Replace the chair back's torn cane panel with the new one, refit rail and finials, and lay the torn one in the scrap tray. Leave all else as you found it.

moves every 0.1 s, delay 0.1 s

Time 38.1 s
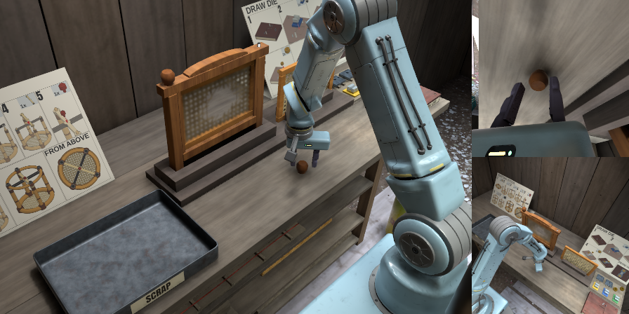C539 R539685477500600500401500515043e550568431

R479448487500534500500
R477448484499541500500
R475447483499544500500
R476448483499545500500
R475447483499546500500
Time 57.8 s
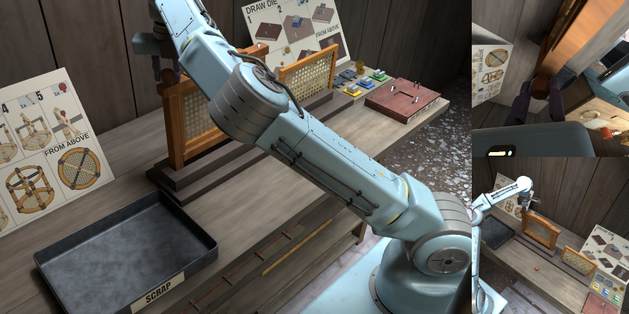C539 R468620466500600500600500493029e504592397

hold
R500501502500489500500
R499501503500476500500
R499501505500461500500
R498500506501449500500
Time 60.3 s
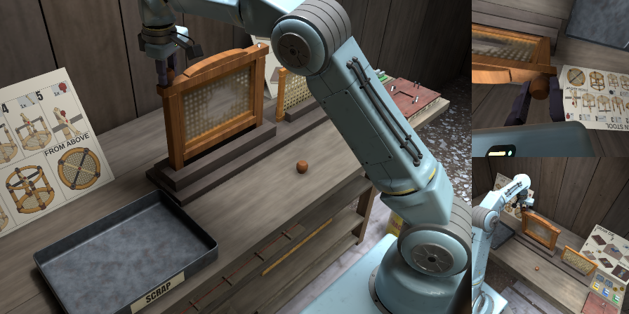C539 R464620463500600500476500403028e530572415

R507500501500448501500
R506499502500448500500e508496504
R506499503500448500500
R505500504500448501500
R504499505500448501500
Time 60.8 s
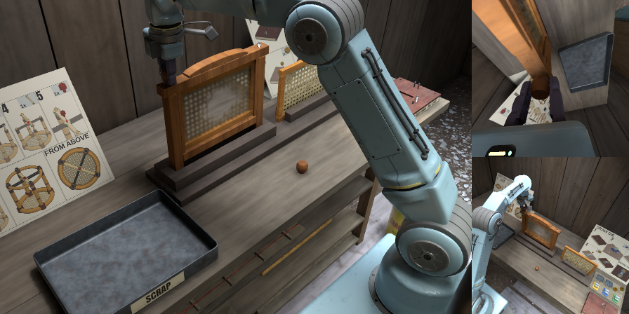C539 R467620464500600500569500427028e535570419

R503499506500448501500
R502499506500450501500
R501499505500459501500
R500500504500471501500
R500500502500484501500
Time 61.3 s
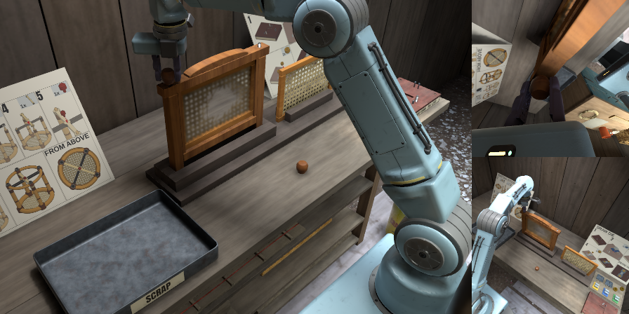C539 R468620467501600500600499505028e537571424

hold
hold
R500499500500500501514
hold
hold
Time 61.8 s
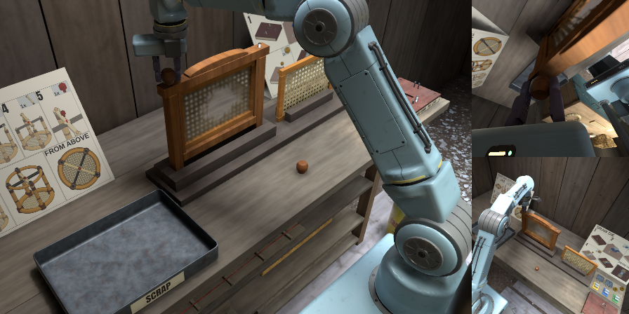C539 R468620467500600500599500515031e538570424

hold
R500501500500501500500
R502500499500510500500
R504500497500523500500
R503500494500535500500
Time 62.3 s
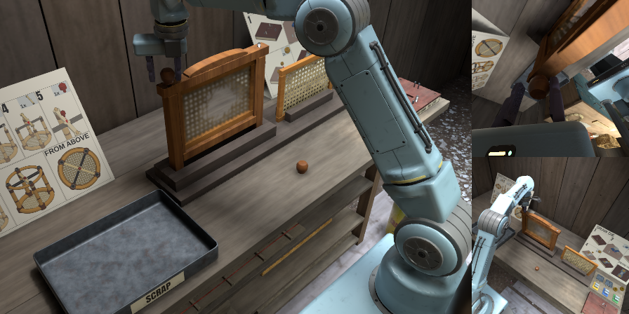C539 R469620467500600500600500503043e538569423

R500501492499544499500
R497500492499549499500
R496500493500550500500
R494500494500550500500
R493500495500551499500
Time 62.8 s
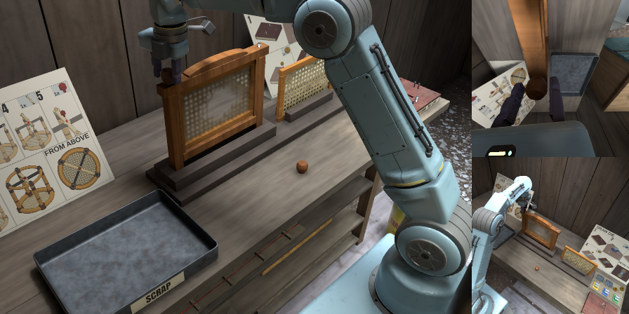C539 R468620463499600500568500427043e536569417

R491500496500552499500
R491500497500553499500
R491500499500554500500e485507491
R490501502500554500500
R491500503499554499500
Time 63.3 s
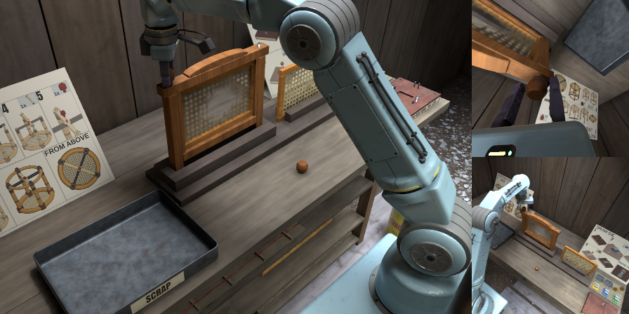C539 R463620462500600501474500403043e529572413

R493500506499555499500
R493500507500556499500
R495500508500558499500
R496501509500557500500
R499501510500557500500
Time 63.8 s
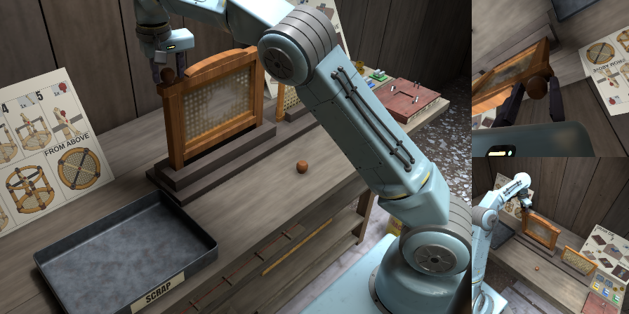C539 R460620466500600500403501475043e521578413

R501500510499558500500
R503500510499557500500
R505500509500557499500
R506501507500558499500e491506494
R508501506499557500500e492504491
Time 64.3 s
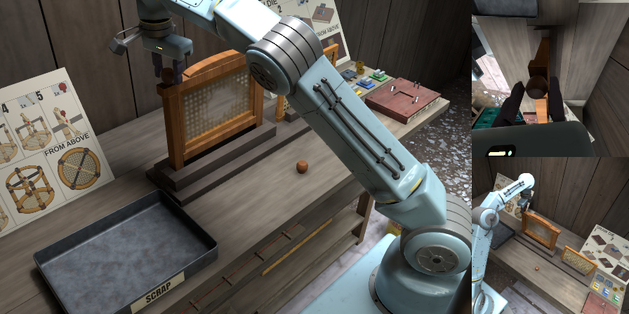C539 R461620470500600500433500574043e517582412

R510500504499557500500
R510500502500558499500
R509500499500557499500
R509500498500558500500
R509500496500558500500
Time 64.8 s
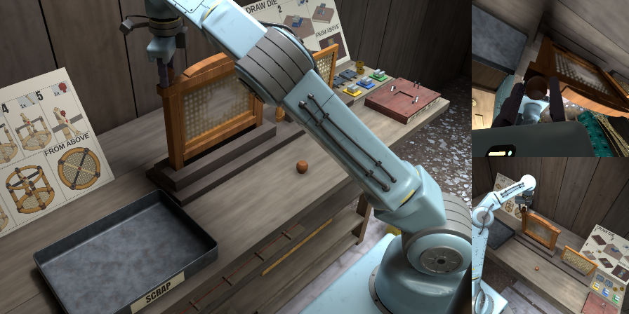C539 R466620471500600500535500594043e513583405

R508500494499558499500
R506501492499557499500
R504501491500557500500e484515482
R500500492500545500500
R496500495500530500460
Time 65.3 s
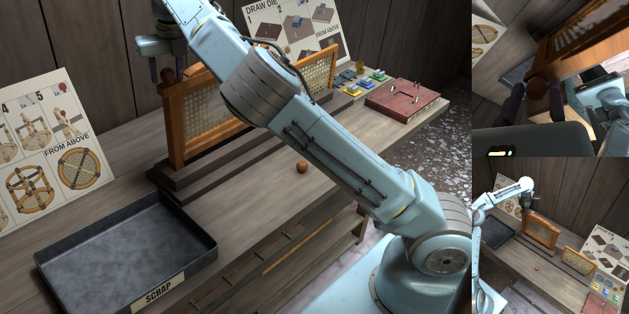C539 R469620467499600500599501514043e506589397

R496500498500516499460
R497501499500505499460
hold
hold
hold
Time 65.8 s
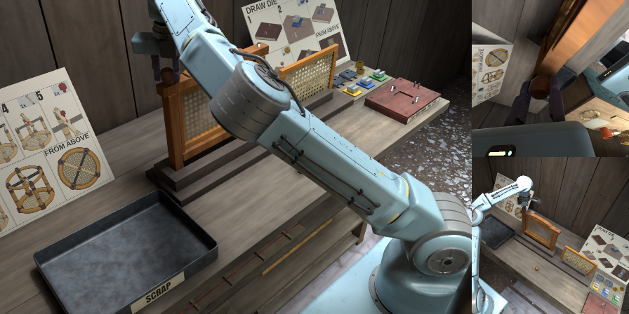C539 R468620466500600500600500493029e505591397

hold
R501500501500491500500
R500500503500477500500
R499500505500462500500
R498500506500450500500
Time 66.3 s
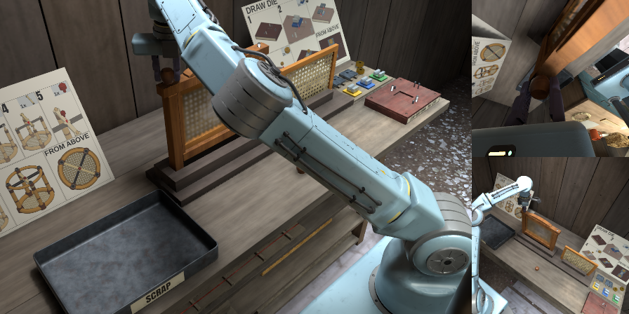C539 R468620467500600500599500517028e507588399

R497500506500445501500
R495500505500443501500
R494500504500443501500
R493500503500443501500
R493500501500443501500
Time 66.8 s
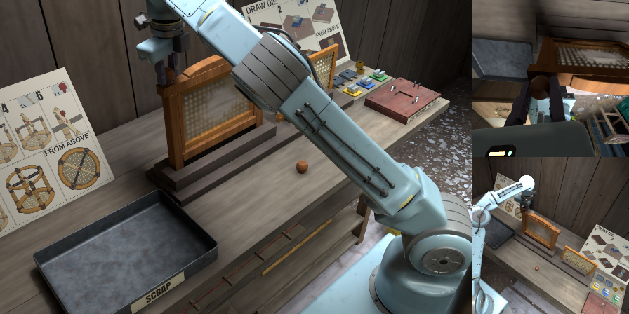C539 R466620470500600500534500594028e514582406

R493500500500442501500
R493499498500443501500
R494499497500443501500e505498507
R495499495500442501500
R496499494501443500500
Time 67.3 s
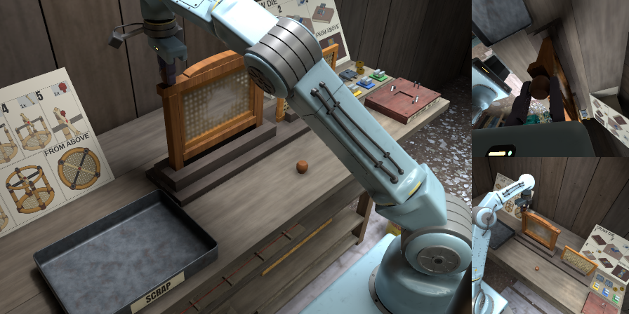C539 R462620469500600500432500574028e518580411

R497499494501442500500
R499499493500442501500
R500499493500443501500
R502499494500443501500
R503499494500443501500
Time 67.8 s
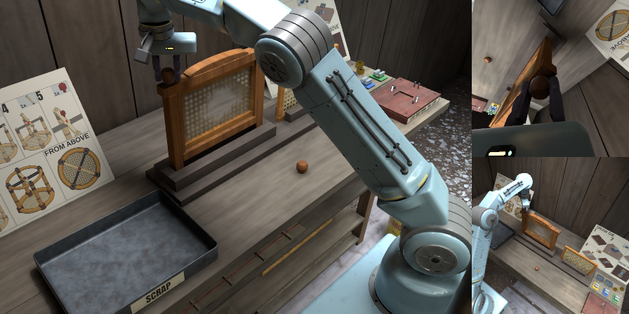C539 R461620466500600500403500474028e523576413

R504499495501445501500
R505500496501445501500
R506499497500445501500
R507499498500446501500
R507499500500447501500
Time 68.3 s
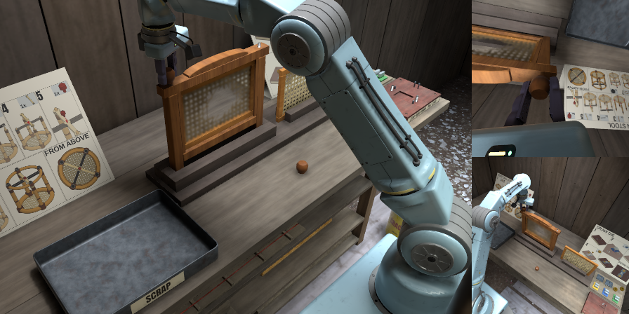C539 R464620463500600500474500403028e530572415

R507499501500447501500
R507499502500448501500
R506499503500448500500e507497505
R505500504500448500500
R504500505500448501500
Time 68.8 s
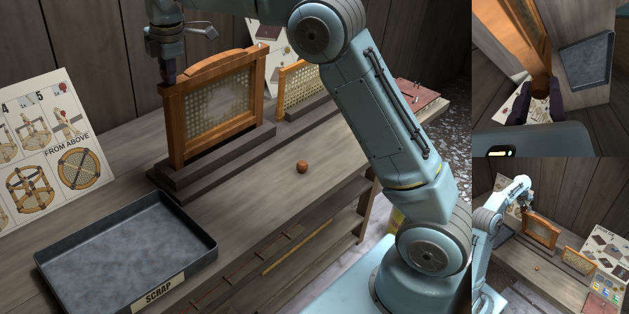C539 R467620464500600500567500426028e535570419

R504499506500448501500
R502499506500449501500
R501497506500458500500
R500492504500470500500
R500492502500483500500
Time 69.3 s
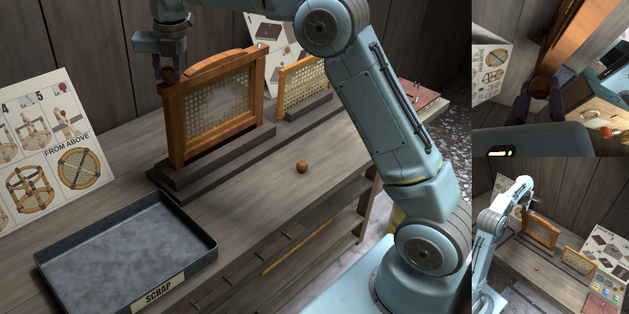C539 R468619467500600500600500504028e537571424

hold
hold
hold
hold
R507499492500501500500
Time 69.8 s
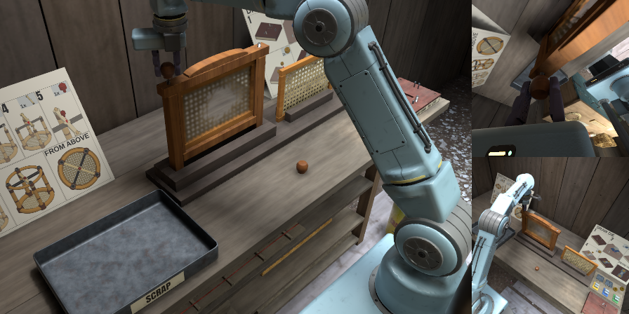C539 R468617467500600500599500514028e537571424

R515498483500503500500
R527497471500505500500
R535500463500507500500
R538509460500509500500
R537521460500510500500
